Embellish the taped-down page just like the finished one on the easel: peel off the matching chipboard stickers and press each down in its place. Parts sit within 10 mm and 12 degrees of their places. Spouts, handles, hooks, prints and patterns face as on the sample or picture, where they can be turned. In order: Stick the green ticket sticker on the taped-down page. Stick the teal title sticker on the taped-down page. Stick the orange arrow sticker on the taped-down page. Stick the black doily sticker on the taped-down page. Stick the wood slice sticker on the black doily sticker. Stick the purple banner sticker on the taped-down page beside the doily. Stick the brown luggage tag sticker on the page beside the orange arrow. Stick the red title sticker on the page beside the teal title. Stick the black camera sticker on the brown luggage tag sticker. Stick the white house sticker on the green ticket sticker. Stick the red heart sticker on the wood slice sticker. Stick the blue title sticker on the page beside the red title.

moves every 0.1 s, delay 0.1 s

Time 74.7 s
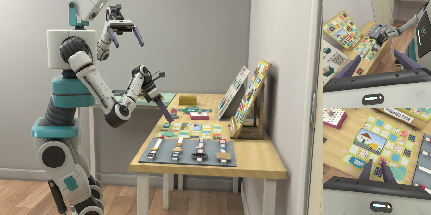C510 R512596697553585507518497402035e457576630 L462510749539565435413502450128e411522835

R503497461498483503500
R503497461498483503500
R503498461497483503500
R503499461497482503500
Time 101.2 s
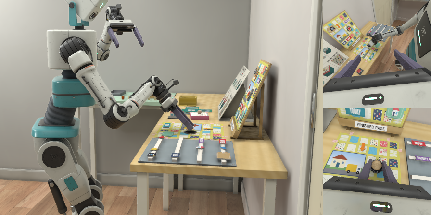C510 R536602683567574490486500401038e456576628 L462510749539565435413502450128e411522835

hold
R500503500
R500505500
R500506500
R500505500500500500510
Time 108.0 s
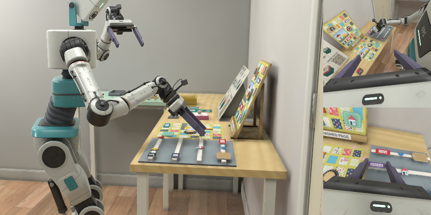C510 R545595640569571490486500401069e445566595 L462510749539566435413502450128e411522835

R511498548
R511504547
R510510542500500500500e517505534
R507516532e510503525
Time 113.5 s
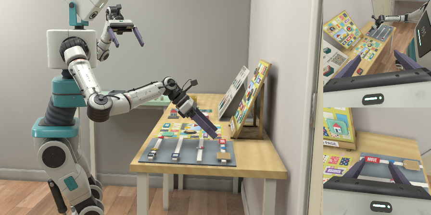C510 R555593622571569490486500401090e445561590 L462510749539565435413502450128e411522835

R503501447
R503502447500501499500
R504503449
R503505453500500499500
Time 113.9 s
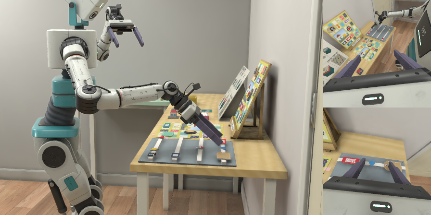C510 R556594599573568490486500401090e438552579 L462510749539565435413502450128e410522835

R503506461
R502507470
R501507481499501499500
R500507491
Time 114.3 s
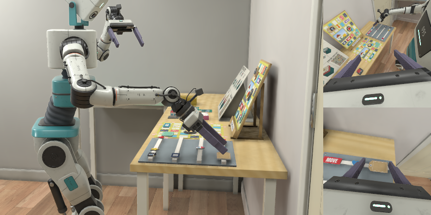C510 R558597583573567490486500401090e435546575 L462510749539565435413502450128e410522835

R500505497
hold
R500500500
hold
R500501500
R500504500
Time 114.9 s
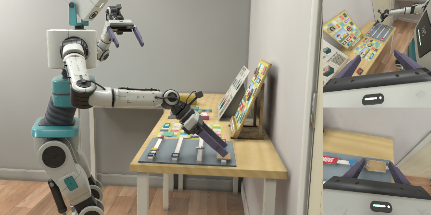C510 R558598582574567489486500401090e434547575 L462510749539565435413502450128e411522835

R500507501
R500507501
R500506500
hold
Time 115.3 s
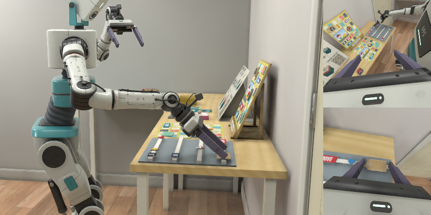C510 R558601582574567489486500401090e434548576 L462510749539565435413502450128e411522835

R500501500
R500501500500500501474
hold
R500501500500500500500
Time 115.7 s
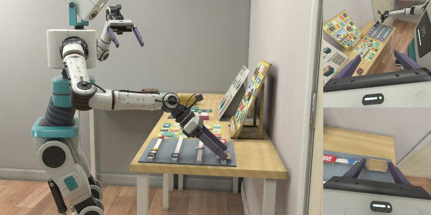C510 R558601582574567489486500401090e434548576 L462510749539565435413502450128e411522835

hold
hold
hold
hold
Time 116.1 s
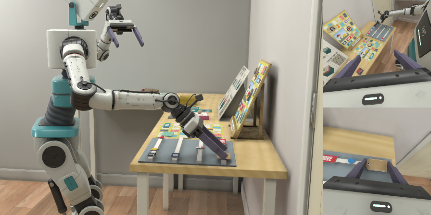C510 R558601582574567489486500401079e434548576 L462510749539565435413502450128e410522835

hold
R500498501
R500495504
R501491511
R502489520
R502490531
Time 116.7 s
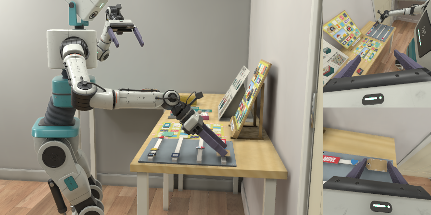C510 R558599585574567489486500401079e435548576 L462510749539566435413502450128e411522835

R502491539
R502492546
R503494550
R503495552
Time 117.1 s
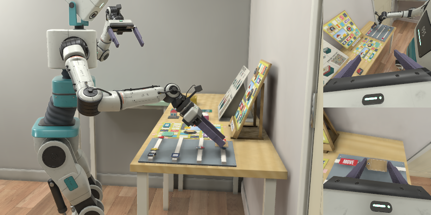C510 R559595603574567489485500401079e439554581 L462510749539566435413502450128e411522835

R503496552e519516523
R503497552
R503497552
R502498553
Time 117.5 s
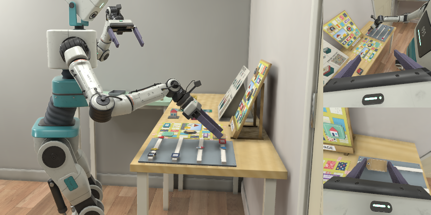C510 R560594626574567489485500401079e447562592 L462510749539566435413502450128e411522835

R502499553500499500500
R503500552
R503501552
R502501552
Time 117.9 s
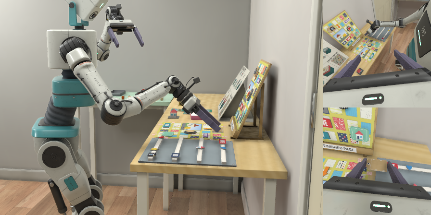C510 R561593649574567490486500401079e456568607 L462510749539566435413502450128e411522835

R502501552e517503537
R503502552
R503502552
R502503552
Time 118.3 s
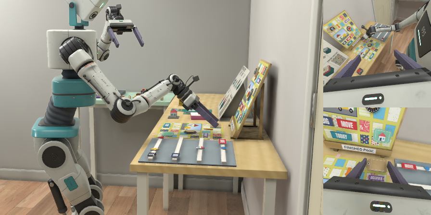C510 R563594672574567489486500401079e463570624 L462510749539566435413502450128e411522835

R502503552
R502505552
R503506551e508490541
R503507549e507488539
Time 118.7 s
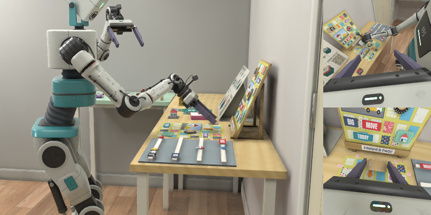C510 R564596695574567489486499401079e467568643 L462510749539566435413502450128e411522835

R502508546
R501511537
R501511527
R500510517
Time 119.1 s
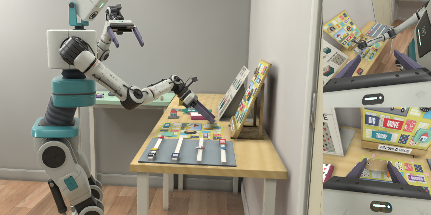C510 R565600713574567489486499401079e469563660 L462510749539566435413502450128e411522835

R500508508
hold
R500502500
hold
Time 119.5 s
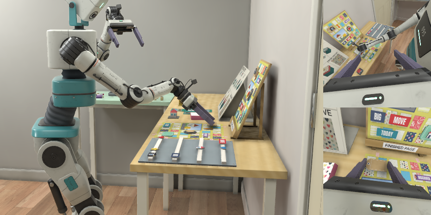C510 R565602716574567490486500401079e469562664 L462510749539565435413502450128e411522835

hold
R500503500
R500506500
R500506501
R500504501500500500510
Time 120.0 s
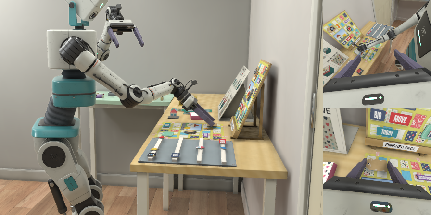C510 R565604716574567490486500401079e468562664 L462510749539565435413502450128e411522835

R500502500500500500507
R500501499
hold
hold
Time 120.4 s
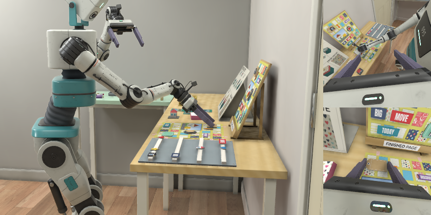C510 R565605716574567490486500401082e468563665 L462510749539565435413502450128e411522835

hold
hold
hold
hold
hold
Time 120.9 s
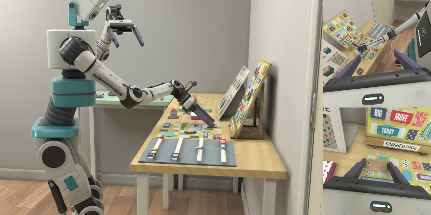C510 R565605716574567490486500401086e468563664 L462510749539565435413502450128e411522835

hold
R500491500
R500483500500500500460
R500486500500500500460
R500496500500500500460
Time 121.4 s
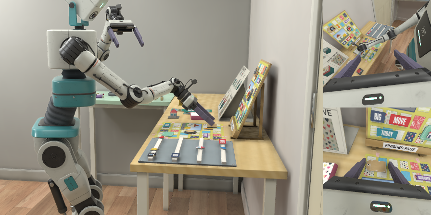C510 R565601716574567490486500401086e469562664 L462510749539565435413502450128e411522835

hold
R500500500500500500460
R500500500500500500472
hold
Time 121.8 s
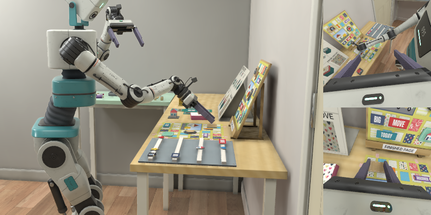C510 R565600716574567490486500401046e469562664 L462510749539565435413502450128e411522835

hold
hold
R500506500
R500513500
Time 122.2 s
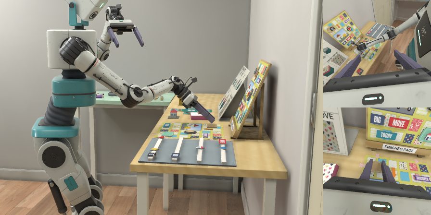C510 R565600716574567490486500401033e469562664 L462510749539565435413502450128e411522835

R497515501
R495512501
R496509500
R498510498
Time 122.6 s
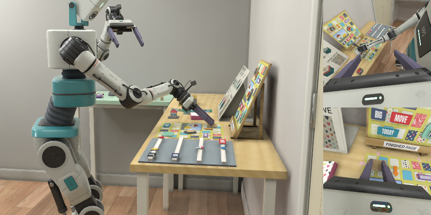C510 R564604717575566490487500401033e468563664 L462510749539565435413502450128e411522835

hold
hold
R500503499
R501497500
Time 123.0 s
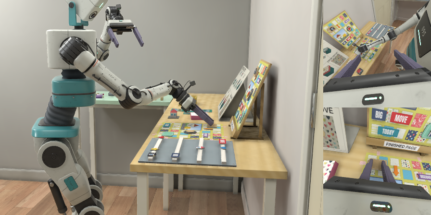C510 R564604717575565490487500401033e467563664 L461510749539565435413503450128e411522835

R502490495
R501485488500500501540
R500485475500500501540e504504477
R500487465500500501540e503507468
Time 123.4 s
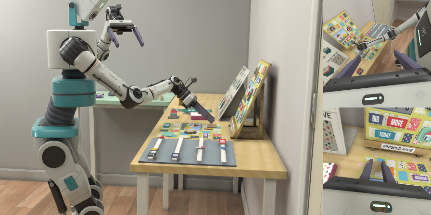C510 R564599714573567490487500401033e469563663 L462510749539565435413502450128e411522835

R501490455500501501540e501509462
R501492450500501501535e498509459
R500494447500500501500e495508457
R501494447e494506458
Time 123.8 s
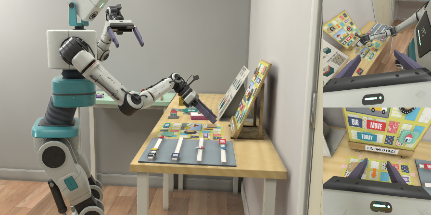C510 R564595693573568490486500401081e469567647 L462510749539565435413502450128e411523835

R501496447500500501500e493504459
R500498447e491501460
R500499446500501501500e490499461
R501500446
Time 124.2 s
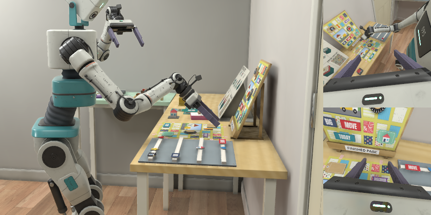C510 R564593670572569490487500401082e465569628 L462510749539565435413502450128e411522835

R501501446500500501500
R501502447500500502500
R500504449
R500505452
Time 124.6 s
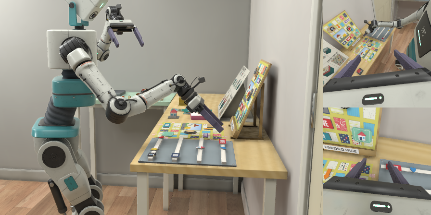C510 R565594646570570491486500401082e460567612 L462510749539565435413502450128e411522835

R500506460500500501500
R500507469
R500508481
R500507490
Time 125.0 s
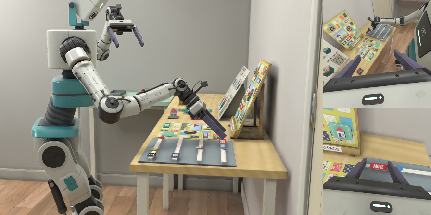C510 R564597630570571491486500401082e454565601 L462510749539565435413502450128e411522835

R500504496
hold
hold
hold
R501504501
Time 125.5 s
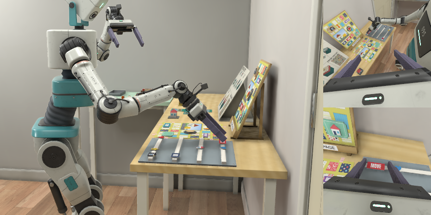C510 R564598629570571490486500401082e453565600 L462510749539565435413502450128e411522835

R501507501
R500508501
R499507501
hold
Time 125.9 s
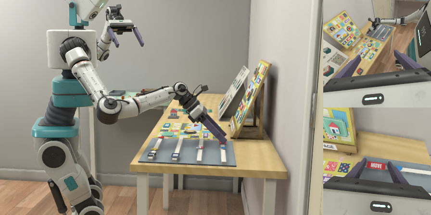C510 R565601629570571490486500401082e452565600 L462510749539565435413502450128e411522835

R500501500
R500501500500500500474
hold
hold
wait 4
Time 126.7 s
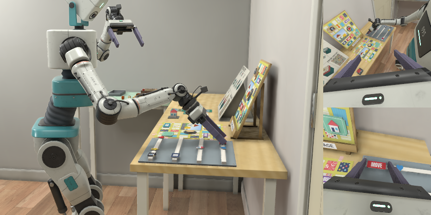C510 R564601629570571490486500401082e452566600 L462510749539565435413502450128e411522835

hold
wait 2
R500498500
R499494503e503496498
R495489509
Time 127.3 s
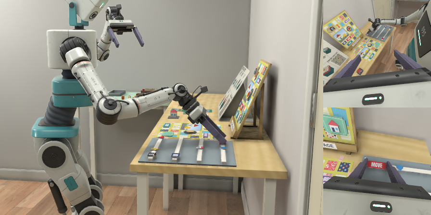C510 R564601629570571490486500401071e452566601 L462510749539566435413502450128e411522835

R490487517
R484489527
R480490536
R477492542
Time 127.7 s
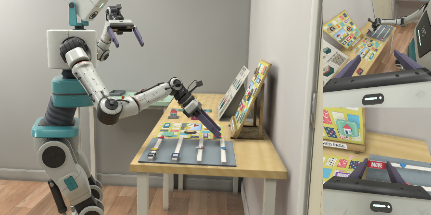C510 R559596639570571490486500401071e453566602 L462510749539566435413502450128e411522835

R475493545
R474496546
R474498546
R474499547e505509528
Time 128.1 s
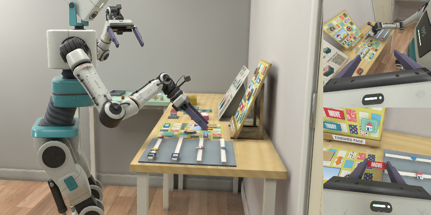C510 R548593658570571490486500401071e454571611 L462510749539566435413502450128e411522835

R474500547e505508529
R474501547e504509532
R474503546e502509534
R474504546e499508535
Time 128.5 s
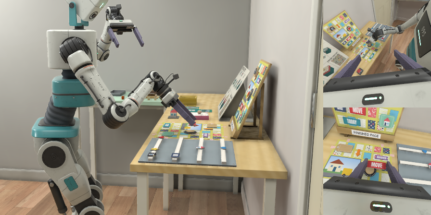C510 R536594679570571490486500401071e456575624 L462510749539566435413502450128e411522835

R474505546e498506536
R475508544e496505534
R478510541e495504532
R482513533
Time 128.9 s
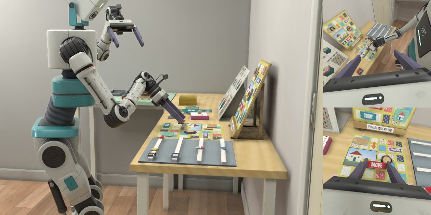C510 R525596699570571490486500401071e455578639 L462510749539566435413502450128e411522835

R486514524
R492512514
R496510507
hold
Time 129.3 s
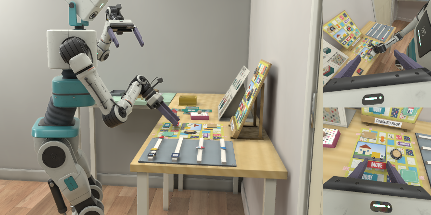C510 R520602708570571490486500401071e452580647 L462510749539566435413502450128e411522835

hold
R500500500
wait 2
R500503499
R500506499
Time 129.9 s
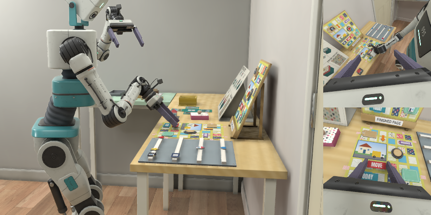C510 R520603708570571490486500401071e451580647 L462510749539565435413502450128e411522835

R500507499
R500505500500500500510
R500503500500500500507
hold
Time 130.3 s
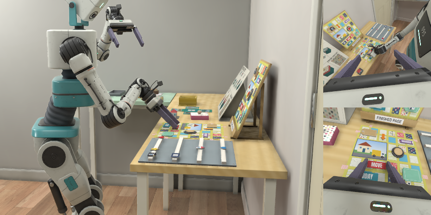C510 R520605708570571490486500401071e451581647 L462510749539565435413502450128e411522835

hold
hold
hold
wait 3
R500491500
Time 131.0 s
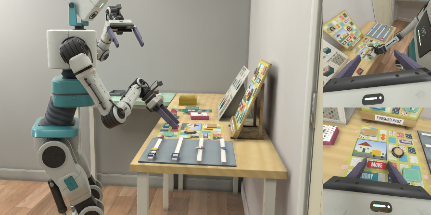C510 R520605708570571490486500401078e451581647 L462510749539565435413502450128e411522835

R500483500500500501460
R500486500500500500460
R500495500500500500460
hold
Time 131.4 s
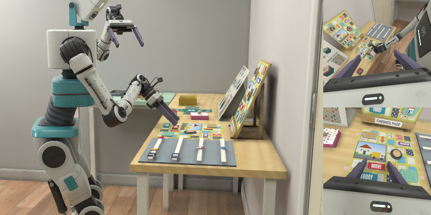C510 R520600708570571490486500401078e452580648 L462510749539565435413502450128e411522835

R501500500500501500460
hold
hold
hold
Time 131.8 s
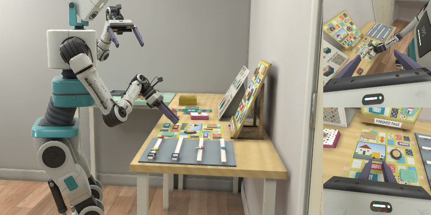C510 R520600708569571490485500401038e452580648 L462510749539565435413502450128e411522835

R500501501
R500507501
R499513500
R497514500
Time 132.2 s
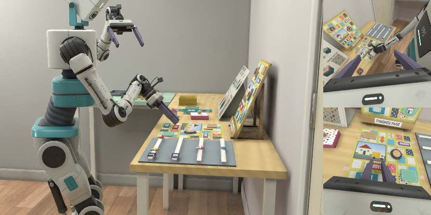C510 R520601708569571490485500401030e451580648 L462510749539565435413502450128e411522835

R495512501e497502495
R495510501
R495510501500499502500
R498510498
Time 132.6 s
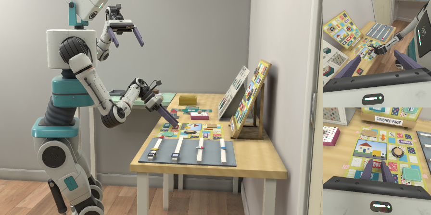C510 R519604709571570490486501401030e450581647 L461510749539565435413502450128e411522835

hold
R499509498
R500504500
R501497500
